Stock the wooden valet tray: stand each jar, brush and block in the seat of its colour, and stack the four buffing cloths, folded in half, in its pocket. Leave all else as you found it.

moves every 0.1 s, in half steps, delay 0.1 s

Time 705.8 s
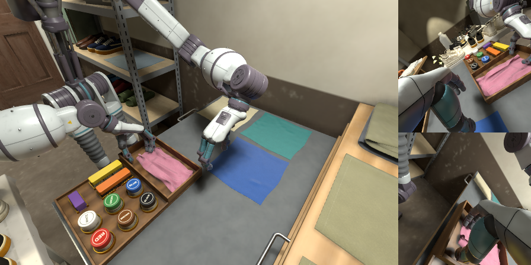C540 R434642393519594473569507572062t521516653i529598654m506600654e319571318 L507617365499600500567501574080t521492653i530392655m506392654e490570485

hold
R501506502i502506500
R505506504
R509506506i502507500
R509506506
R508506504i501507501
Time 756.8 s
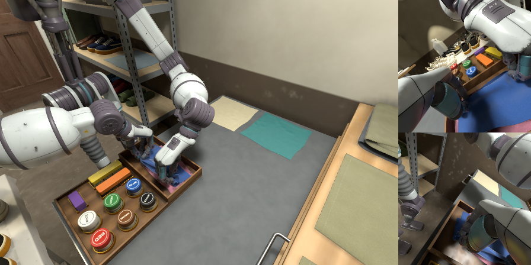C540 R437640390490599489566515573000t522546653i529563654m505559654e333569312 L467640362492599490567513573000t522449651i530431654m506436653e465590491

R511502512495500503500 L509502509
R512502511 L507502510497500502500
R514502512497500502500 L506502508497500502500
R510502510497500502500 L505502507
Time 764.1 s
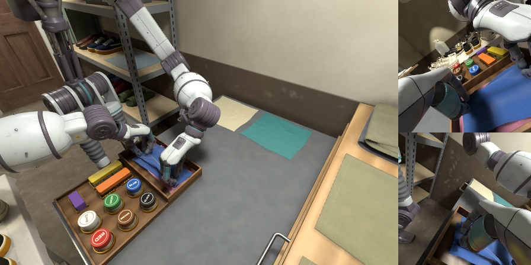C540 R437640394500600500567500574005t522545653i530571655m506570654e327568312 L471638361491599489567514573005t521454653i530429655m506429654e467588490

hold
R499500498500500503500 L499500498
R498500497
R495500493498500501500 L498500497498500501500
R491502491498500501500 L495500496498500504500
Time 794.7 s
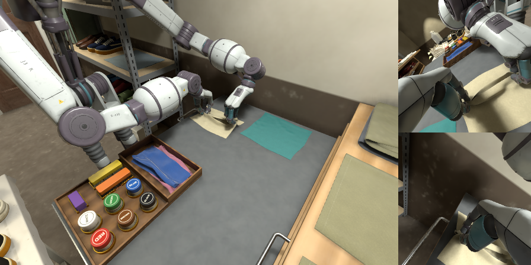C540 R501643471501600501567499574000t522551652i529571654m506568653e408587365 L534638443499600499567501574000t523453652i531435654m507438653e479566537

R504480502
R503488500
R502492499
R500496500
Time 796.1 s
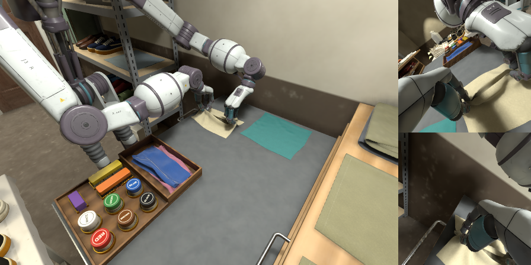C540 R502639472500600500567500574000t523551652i530571654m506568653e410585365 L534638443499600499567501574000t523453652i531435654m507438653e479566537

R497478492501500502500 L496476491
R495468489 L494468487499500498500
R492458481502498503500 L490460482498500497500
R490452478502498503500 L485454479498500497500
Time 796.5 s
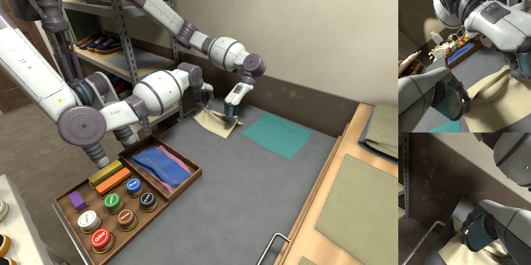C540 R501634470499600501567500574000t523551652i530571654m506568653e410585363 L533633441501600498567501574000t523453652i531435654m507438653e480565538

R483454473502500503500 L482456474498500497500
R478460469502500503500 L478460469496500498500
R475466464502500506500 L475466464496500498500
R475468461 L473468461498500497500
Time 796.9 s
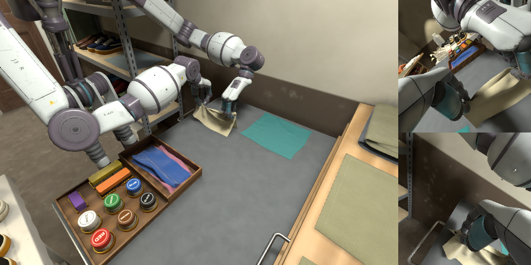C540 R497625464497600503567500574000t523551652i530571654m506568653e409583357 L529625436503600496567500574000t523453652i531435654m507438653e480564540

R473472461502500503500 L470474460498500497500
R471476459502500503500 L469476459497500495500
R471478459503500505500 L467478457
R470480457 L467480457496500498500
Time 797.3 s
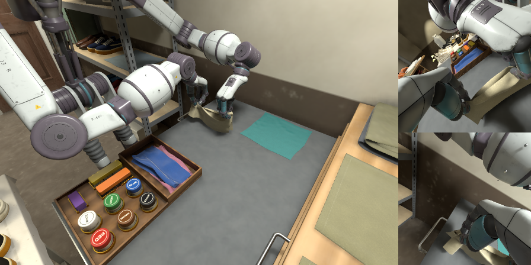C540 R492619456495600504567500574000t523551652i530571654m506568653e405582349 L523619427507600495567499574000t523453652i531435654m507438653e479565539

R469484456501500504500 L466486455496500498500
R469488456e474488455 L466488455496500498500
R468490454501500504500 L466490455498500497500
R468492454 L466490455
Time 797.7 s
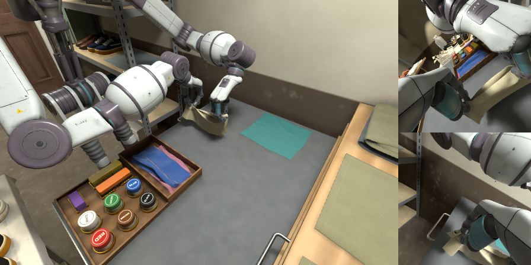C540 R485616447493600505567501574000t523551652i530571654m506568653e399580340 L517616419508599493567500574000t523453652i531435654m507438653e479567536

R466496455502500503500 L464496455496500498500
R466498455 L465498454
R465500454 L466500455498500497500
R466498455501500502500 L465498454
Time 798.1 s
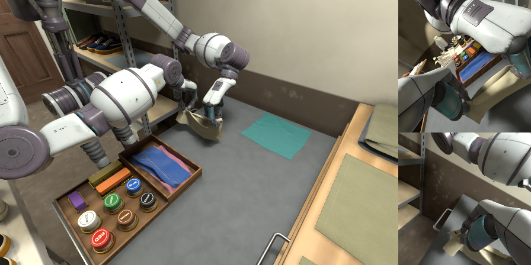C540 R479615438492599506567501574000t523551652i530571654m506568653e392578332 L510615409510599491567500574000t523453652i531435654m507438653e478570531

R466500455 L465500456499500498500
R466500455502500503500 L464500455497500500500
R466500455 L465502456
R466500455 L464502455
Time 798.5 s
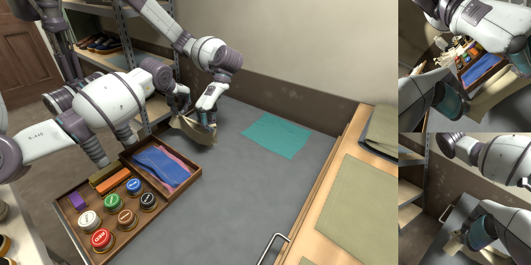C540 R472615429491599507567501574000t523551652i530571654m506568653e383576324 L503615400511599490567500574000t523453652i531435654m507438653e478573525

R465504456 L464504455499500498500
R463506458 L465504456
R468508461 L466506462
R473506468 L474506469499500498500
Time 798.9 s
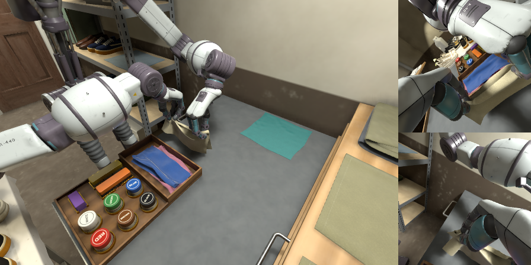C540 R465616420491599507567501574000t523551652i530571654m506568653e374573317 L496616392512599490567500574000t523453652i531435654m507438653e477577519

R481506479 L480506478
R488504486 L488504486
L494502495
hold
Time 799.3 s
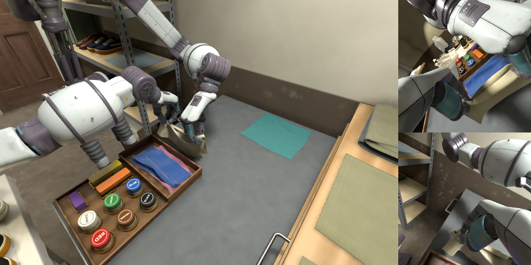C540 R461617416491599508567501574000t523551652i530571654m506568653e368571314 L492617387512599490567499574000t523453652i531435654m507438653e476579515

hold
hold
hold
hold
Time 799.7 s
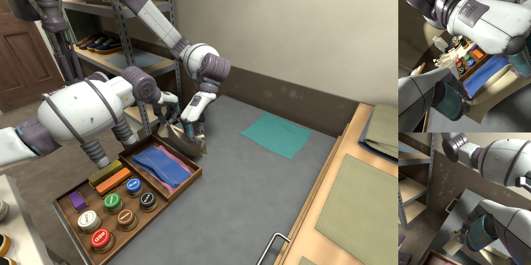C540 R461617416491599508567501574000t523551652i530571654m506568653e368571314 L492617387512599490567500574000t523453652i531435654m507438653e475579515

hold
hold
hold
hold
hold
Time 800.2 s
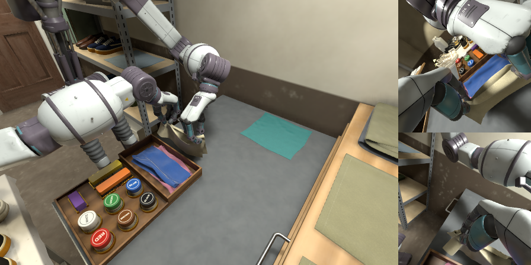C540 R461617416491599507567501574000t523551652i530571654m506568653e368571314 L492617387512599489567500574000t523453652i531435654m507438653e475579515

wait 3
R501500502 L504502502
R503502505 L506504505
R510508510 L511508512
R513512515 L514512517
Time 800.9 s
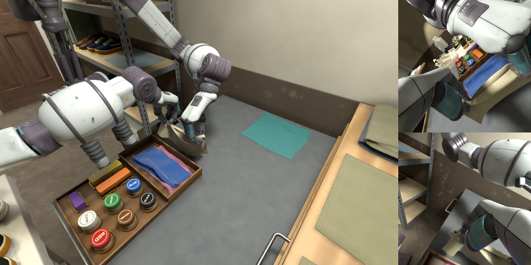C540 R462617417491599508567501574000t523551652i530571654m506568653e368571314 L493618388512599489567500574000t523453652i531435654m507438653e476579516

R515518519 L518520519
R514524517 L514526517
R505528507 L502528503
R493528493 L490526490501502502500
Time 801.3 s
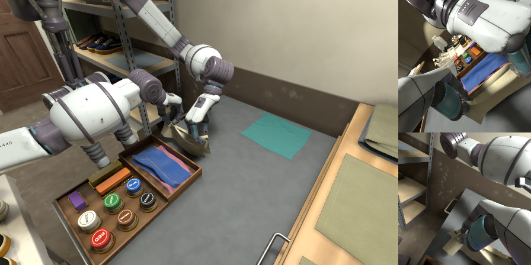C540 R465621420490599507567501574000t523551652i530571654m506568653e371574317 L496622392512599489567500574000t523453652i531435654m507438653e475578518

R481520479 L478518476
R476514473 L475512471
R475506471 L474506469501500502500
R473504472 L472506471
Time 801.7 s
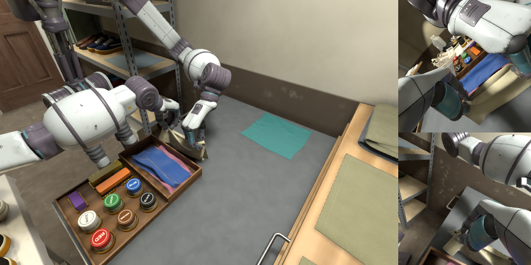C540 R461625416491599508567501574000t523551652i530571654m506568653e367573316 L492625387511599490567500574000t523453652i531435654m507438653e474580515

R473504472 L473504472
R473506472 L472506471501500502500
R473504472 L474504469
R474504469499500498500 L474506469504500502500
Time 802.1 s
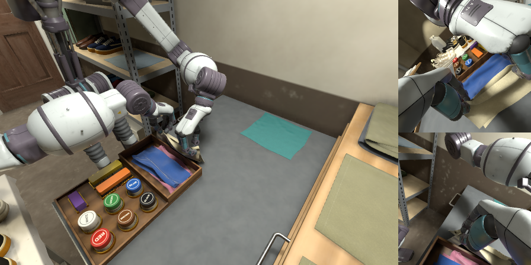C540 R456626411491599507567501574000t523551652i530571654m506568653e360570312 L486626381510599491567500574000t523453652i531435654m507438653e473582510

R475506471 L474508469e489514466
R473508472496500498500 L477510470502500503500
R474510474495500496500 L475514471503500505500
R474514474495500496500 L478514472503500505500
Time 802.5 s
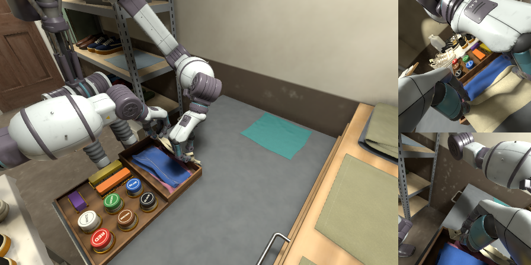C540 R451627405492600506567501574000t523551652i530571654m506568653e353567308 L481628375508599493567500574000t523453652i531435654m507438653e471585503

R476518476495500496500 L476518473503500505500
R476518476 L477520474502500506500
R477518477494498499500 L479520473500500507500
R478520476493498500500 L479518473499500508500
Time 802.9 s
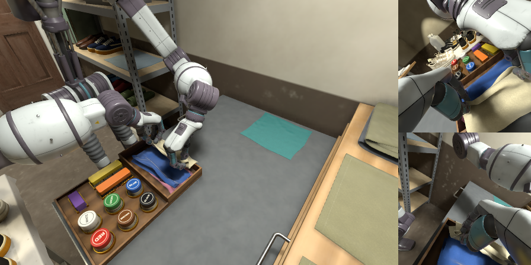C540 R446630400495600503567501574000t523551652i530571654m506568653e346565306 L476632370504600495567501574000t523453652i531435654m507438653e470586497

R477520477493500500500 L479518473500500510500
R477518477493500500500 L477518474500500510500
R476516476491500501500e485486489 L476516473499500508500
R478516476491500501500 L476514473497500507500
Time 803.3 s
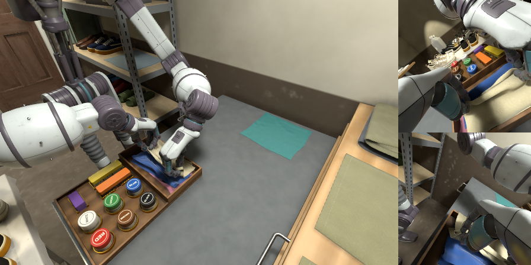C540 R441634395495600498567505574000t523551652i530571654m506568653e341562304 L472635365497600495567506574000t523453652i531435654m507438653e467588492

R480514478492500503500 L478510476496500505500
R483510480493500505500 L482506481
R488506486 L485504486497500502500
R493504493497500502500 L490504490
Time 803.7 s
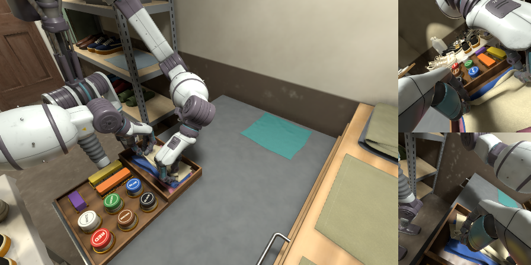C540 R437637390493599493567510574000t523551652i530571654m506568653e339560303 L467637360494600493567509574000t523453652i531435654m507438653e465590488

hold
hold
R500500500
L500500500
hold
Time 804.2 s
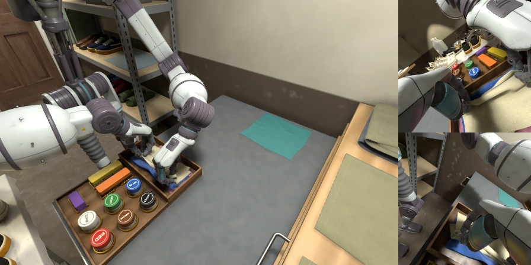C540 R437637390492599492567512574000t523551652i530571654m506568653e339560302 L467637359494599492567510574000t523453652i531435654m507438653e464590487

hold
R501500502500502500500
R504500502500504500500
R506500505500506500500 L501500502
R509502509498508501500 L502500503
R510502510498512501500
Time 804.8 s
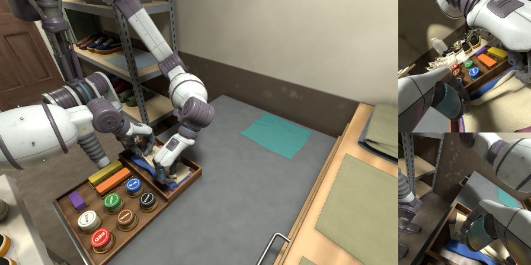C540 R437637390492599492569512572000t523551652i530571654m506568653e339561303 L467637359494599492567510574000t523453652i531435654m507438653e464590487

R511502512498514501500 L504500502
R511502512498514501500 L504500502
R511502512498512501500 L504500502
R509502509498510501500
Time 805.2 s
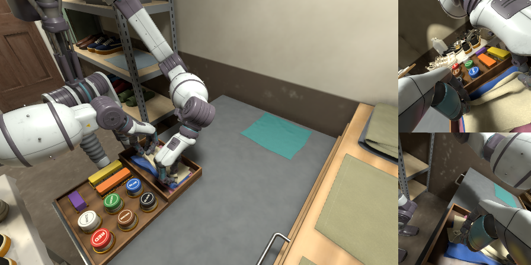C540 R439638393490599492575513565000t523551652i530571654m506568653e340564306 L467637360494599492567510574000t523453652i531435654m507438653e464590488

R505500507497508500500 L501500502
R503500505
R502500503498502501500
L500500500
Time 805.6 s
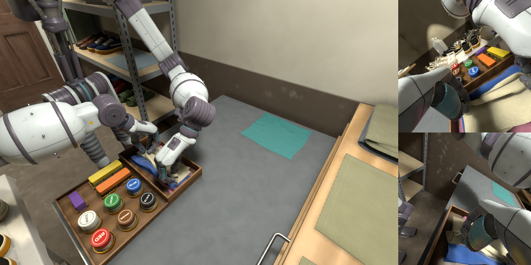C540 R440638394489599491578514561000t523551652i530570654m506568653e340567308 L468637360494599492567510574000t523453652i531435654m507438653e465590488

hold
hold
hold
R496500498
R494498495500498500500
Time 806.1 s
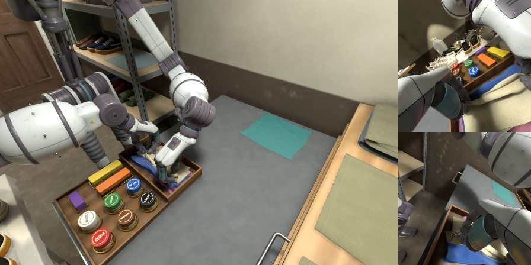C540 R441638394488599491578515561000t523551652i530570654m506568653e341567309 L468638360494599492567510574000t523453652i531435654m507438653e465590488

R491498491502496499500 L499500498
R489498488502494499500
R487498485500492500500
R486496483500492500500 L499500498
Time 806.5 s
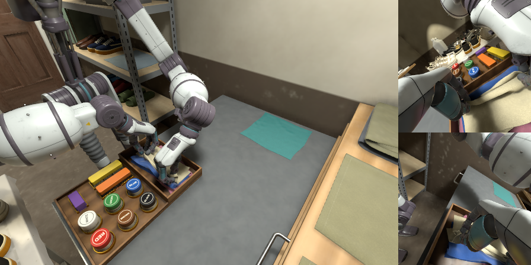C540 R439637392489599491576514563000t523551652i530570654m506568653e339565307 L468638360494599492567510574000t523453652i531435654m507438653e464590488

R485496486500492500500
R485498486498492501500 L498498497
R487498485500494503500
R487498485500494503500
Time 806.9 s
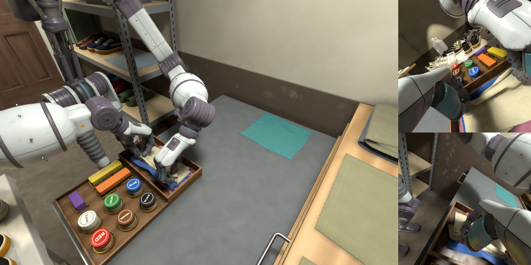C540 R436637389490599490572515568000t523551652i530571654m506568653e337562304 L467637359494599492567510574000t523453652i531435654m507438653e464590488

R487500485498494504500 L499500498501500502500
R488500489498494504500
R490500490497496502500
R493500493
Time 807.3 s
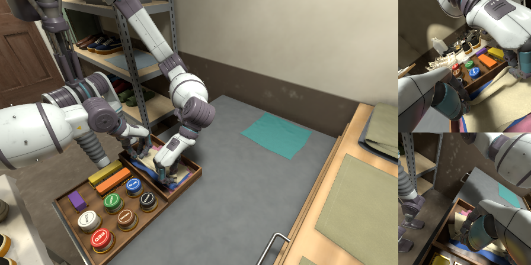C540 R433637386488599488569517570000t523551652i530571654m506568653e337559302 L467637359493599493567510574000t523453652i531435654m507438653e464590487

R497500495
R499500498
hold
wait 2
R502498503500498500500 L501498502
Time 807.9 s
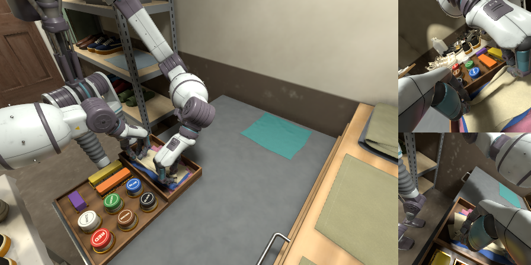C540 R433637385488598487569517570000t523551652i530571654m506568653e336558302 L467637359493599493567510574000t523453652i531435654m507438653e465590487

R507496507502498499500 L505494507
R513490515504498499500 L512488514499500498500
R519486521506496498500 L518484522499500496500
R526478526506496498500 L521478527
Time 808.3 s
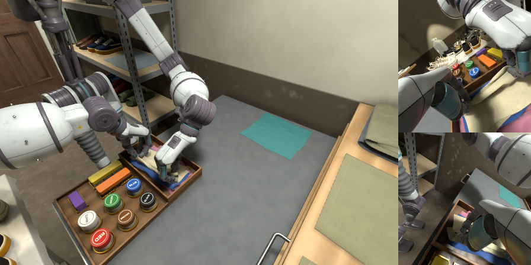C540 R434635387488599489568516571000t523551652i530571654m506568653e337559302 L469636361494600492567510574000t523453652i531435654m507438653e465590488

R528476529508496497500 L523472530501500494500
R529470531508498497500 L525468529501500494500
R528468529509498496500 L524466527500500493500
R527464528510500498500 L523464526500500493500
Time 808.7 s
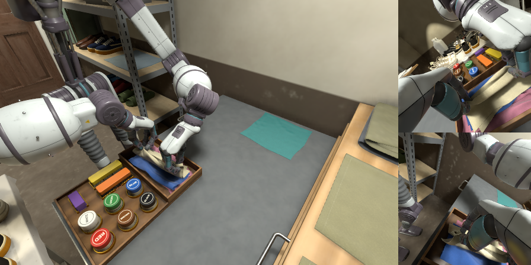C540 R440630393491599494567511574000t523551652i530571654m506568653e342561303 L473630367498600493567507574000t523453652i531435654m507438653e468588494

R526464526510500498500 L520460525500500490500
R523462526509500499500 L518458522500500490500
R522460521509500499500 L514458520499500491500
R520458522510500500500 L515456519499498491500
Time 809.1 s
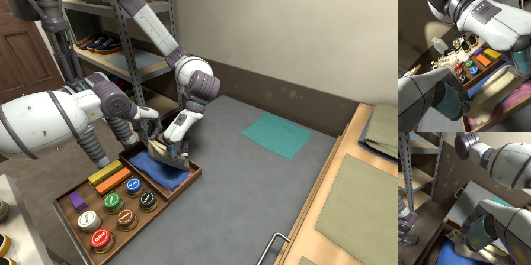C540 R445623399492600500567505574000t523551652i530571654m506568653e347562304 L477622371504600492568503574000t523453652i531435654m507438653e472585499

R522456521510500500500 L515456519499498491500
R522460524 L518460522498500494500
R526466526506502501500 L524466527498500497500e507490524
R529474531 L530474533498500497500
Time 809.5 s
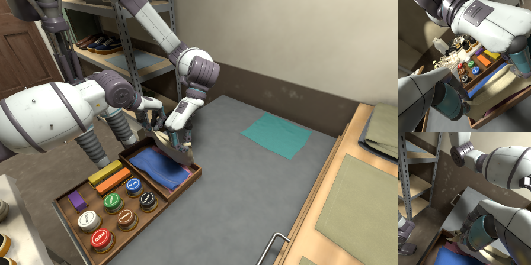C540 R449614403492600506567501575000t523551652i530571654m506568653e352563304 L481614376510599491567500574000t523453652i531435654m507438653e474582503

R534478535504500502500 L530482535
R535488536 L534494538
R536496538e552518522 L534502538500500500500
R535508539 L535510536
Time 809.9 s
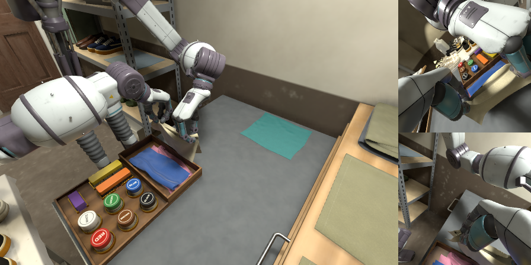C540 R456611411491599508567500574000t523551652i530571654m506568653e361566308 L487611383511599490567500574000t523453652i531435654m507438653e476580509

R534514538 L532516536
R528524534 L528524534
R525530529 L525532529
R520534522 L518534519
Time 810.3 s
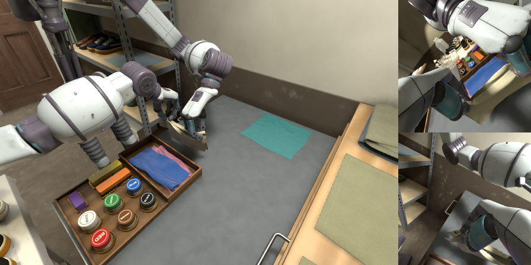C540 R462614418490599508567500574000t523551652i530571654m506568653e369570313 L493614390511599490567500574000t523453652i531435654m507438653e476578516

R515534514 L514532512
R507526507 L507524507
R502518503 L503516505500500497500
R501508502
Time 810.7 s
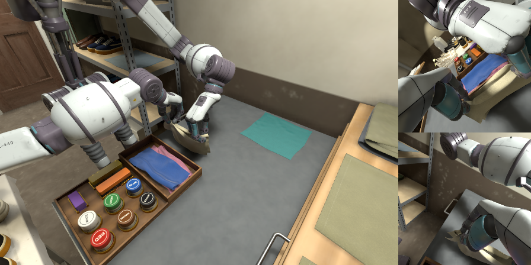C540 R465620421491599508567500574000t523551652i530571654m506568653e372574317 L496620392511599490567500574000t523453652i531435654m507438653e475578518

hold
L500500500
hold
hold
